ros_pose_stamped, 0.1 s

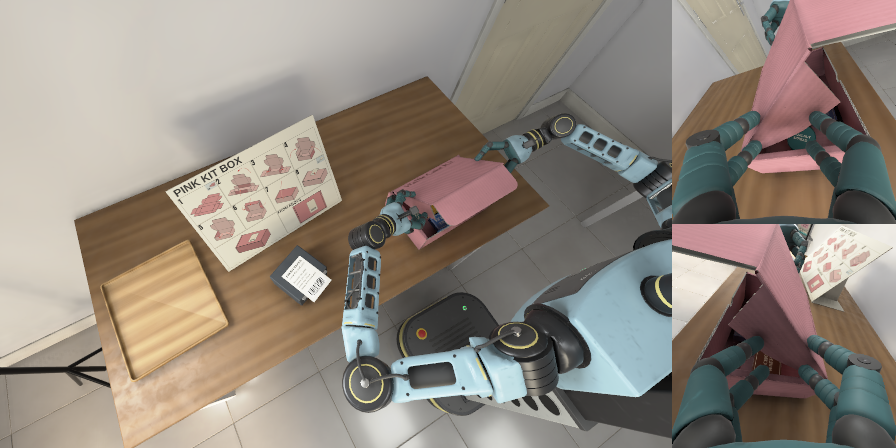R 486 -120 132, 10 89 -44, 94 6 34, 44, tips 18 -28 130, 19 31 131, -19 24 130, -19 -25 130. L 469 148 132, 22 -87 -44, -94 -6 -34, 49, tips 19 34 131, 19 -32 131, -19 -33 131, -19 33 131. Base. Camera 220 537 898, 36 -21 -91, -47 -88 1
right_pose: {position: {x: 0.4857, y: -0.1199, z: 0.1321}, orientation: {x: -0.511, y: -0.677, z: -0.457, w: 0.267}}
right_gripper: {position: 0.0436}
right_thumb: {thumb_x: 0.0180, thumb_y: -0.0283, thumb_z: 0.1305}
right_index: {index_x: 0.0186, index_y: 0.0315, index_z: 0.1310}
right_middle: {middle_x: -0.0186, middle_y: 0.0243, middle_z: 0.1303}
right_ring: {ring_x: -0.0186, ring_y: -0.0247, ring_z: 0.1302}
left_pose: {position: {x: 0.4693, y: 0.1476, z: 0.1323}, orientation: {x: 0.556, y: -0.643, z: 0.472, w: 0.236}}
left_gripper: {position: 0.0494}
left_thumb: {thumb_x: 0.0190, thumb_y: 0.0336, thumb_z: 0.1310}
left_index: {index_x: 0.0186, index_y: -0.0320, index_z: 0.1310}
left_middle: {middle_x: -0.0186, middle_y: -0.0333, middle_z: 0.1312}
left_ring: {ring_x: -0.0186, ring_y: 0.0332, ring_z: 0.1311}
base: {forward: 0.0000, left: 0.0000, turn_left: 0.000}

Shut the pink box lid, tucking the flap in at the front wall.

right_pose: {position: {x: 0.4847, y: -0.1196, z: 0.1295}, orientation: {x: -0.512, y: -0.677, z: -0.455, w: 0.268}}
right_gripper: {position: 0.0435}
right_thumb: {thumb_x: 0.0186, thumb_y: -0.0298, thumb_z: 0.1309}
right_index: {index_x: 0.0186, index_y: 0.0299, index_z: 0.1309}
right_middle: {middle_x: -0.0186, middle_y: 0.0288, middle_z: 0.1311}
right_ring: {ring_x: -0.0186, ring_y: -0.0288, ring_z: 0.1311}
left_pose: {position: {x: 0.4674, y: 0.1466, z: 0.1272}, orientation: {x: 0.557, y: -0.642, z: 0.472, w: 0.236}}
left_gripper: {position: 0.0347}
left_thumb: {thumb_x: 0.0191, thumb_y: 0.0325, thumb_z: 0.1309}
left_index: {index_x: 0.0186, index_y: -0.0287, index_z: 0.1304}
left_middle: {middle_x: -0.0186, middle_y: -0.0330, middle_z: 0.1312}
left_ring: {ring_x: -0.0186, ring_y: 0.0329, ring_z: 0.1311}
base: {forward: 0.0001, left: 0.0002, turn_left: 0.000}
